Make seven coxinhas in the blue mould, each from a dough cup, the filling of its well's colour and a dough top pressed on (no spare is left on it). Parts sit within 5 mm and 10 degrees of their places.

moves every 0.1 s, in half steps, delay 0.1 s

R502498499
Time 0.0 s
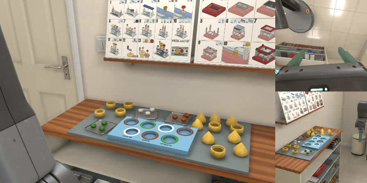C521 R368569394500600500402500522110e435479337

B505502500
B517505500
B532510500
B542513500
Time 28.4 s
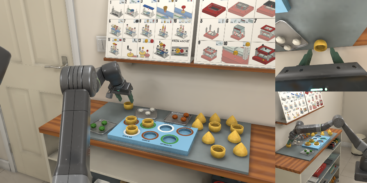C521 R483629543522585548409500541058e455562425

R503498498
hold
R502498496
hold
hold
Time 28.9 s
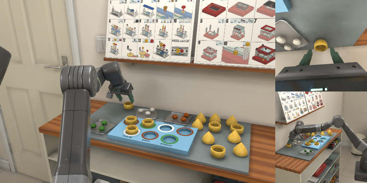C521 R484629542522585548409500541058e455562425

hold
R504514507
R507530515500502500497
R509536518
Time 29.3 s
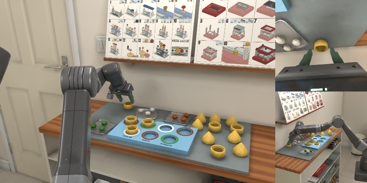C521 R484631544522585548409500541058e455562426

R508528516
R505514508
R503504501502500499497
hold
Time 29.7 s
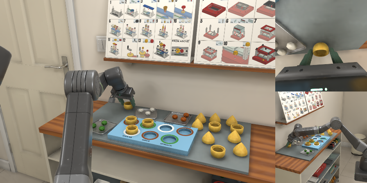C521 R486636547522585548409500542052e456567430

R501498497500500500497
hold
hold
R501500497500500500497
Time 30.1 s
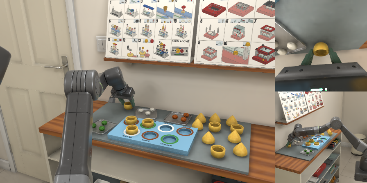C521 R486636547522585548409500542049e456567430

hold
hold
R499498498500500500497
hold
hold
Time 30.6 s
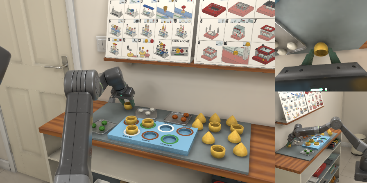C521 R486636546522585548409500542046e456567430

R501498497500500500497
hold
hold
R502482485
R505466466
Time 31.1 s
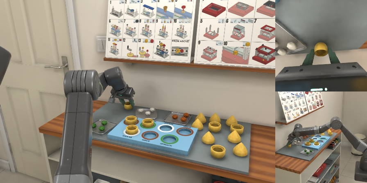C521 R486636546522585548409500542044e456567430

R518458443
R537464427
R550470418
R556476417
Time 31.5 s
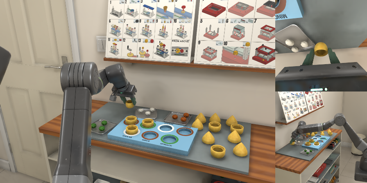C521 R490629535522585548409500542044e458557420

R561480416
R560482415
R560482415
R560482415
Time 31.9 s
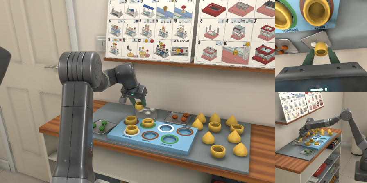C521 R501625520522585548409500542044e462546405

R561482416
R559482418
R558484416
R558488416500500500500
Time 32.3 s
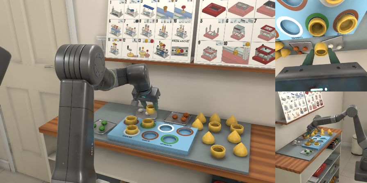C521 R516621499522585548409500542044e466540392

R555508422
R546528435
R528540458
R513538480
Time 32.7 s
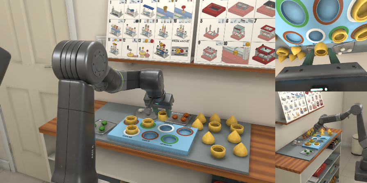C521 R527623483522585549409500541044e469536383

R503526493
hold
hold
hold
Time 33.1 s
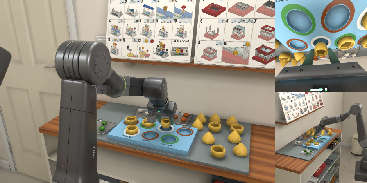C521 R529629480522585548409500541044e470537384

hold
hold
R497498499
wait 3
R499508498
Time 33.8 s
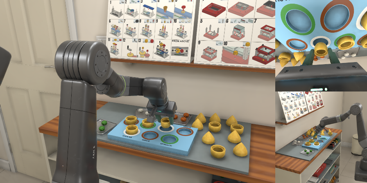C521 R529629480522585548409500541044e470537384

R498520497
R498522497
R499518498501500502514
hold
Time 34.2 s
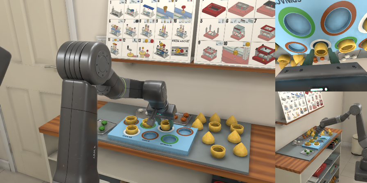C521 R529632480522585548409500542044e470537385

R501502497500500500500
hold
R499498498
hold
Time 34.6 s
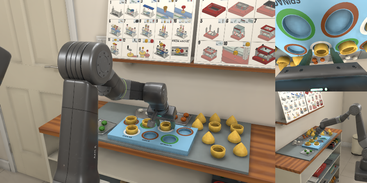C521 R529634480521585548409499542058e471538386

hold
R499474498498500501500
R502448499494500502500
R512426497492500503500
R529420498490500504500
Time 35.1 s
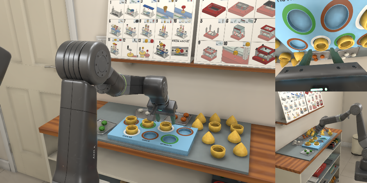C521 R529627480521586546409500542058e470537384

R560440497490500504500
R588474496490500504500
R603504494490500504500
R603518494490500504500
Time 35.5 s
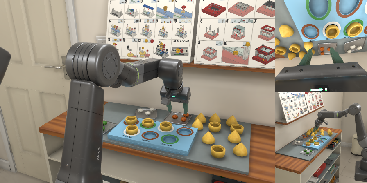C521 R544617480518590540409500542058e475539386

R603524494490500504500
R603524494490500504500
R600526493490500504500
R592528496490500504500
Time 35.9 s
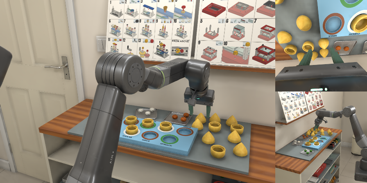C521 R567622478515593533409500541058e490548396

R570528498492500503500
R543524501496500500500
R518512503
R504502500
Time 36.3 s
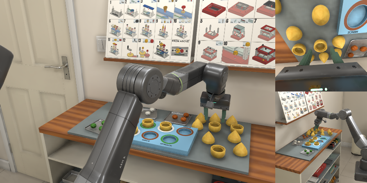C521 R581628478512595528409500541058e502558404

R499498498
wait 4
R497496499
hold
hold
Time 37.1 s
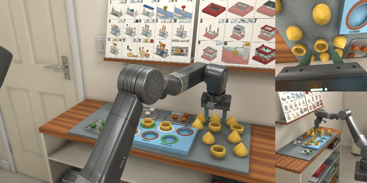C521 R581628479513595528409500541058e502558404

hold
R498516501
R499532506500500500497
R501538509
R503532508
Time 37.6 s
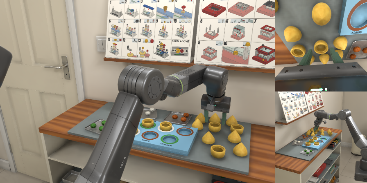C521 R581631479513595528409500541058e503559405

R500518504
R497506499500500500497
hold
R499498498500500500497
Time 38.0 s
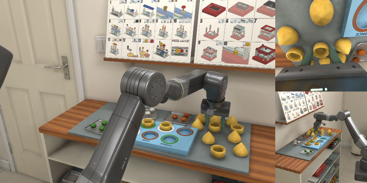C521 R582637481513595528409500541052e504561406

hold
hold
R497498499500500500497
hold
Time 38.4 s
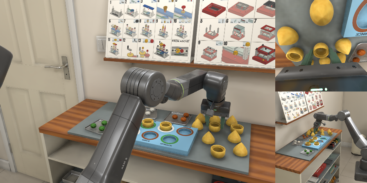C521 R582637481513595528409500541049e504561407

hold
R496498498500500500497
hold
hold
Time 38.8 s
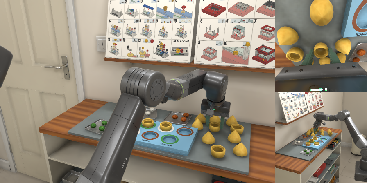C521 R582637481512595528409500541046e504561407

R499498498
R499498498500500500497
R499498498500500500496
R499498498502500499508
R499498498502500499508
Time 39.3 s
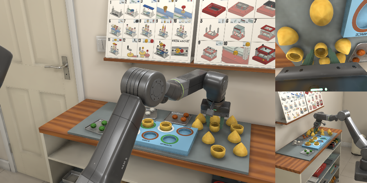C521 R582637480512595528409500541043e504561407

hold
hold
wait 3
R491478494
R481460486
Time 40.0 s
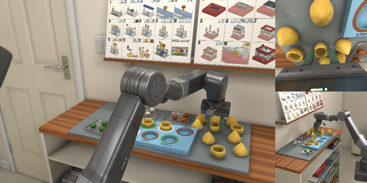C521 R582637480513595528409500541043e504561406

R457450477
R435454475
R414466476
R405484477498502501500
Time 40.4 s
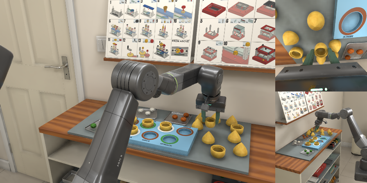C521 R574628477513595528409500541043e497553400

R404496480
R413504482
R432510486
R454512491
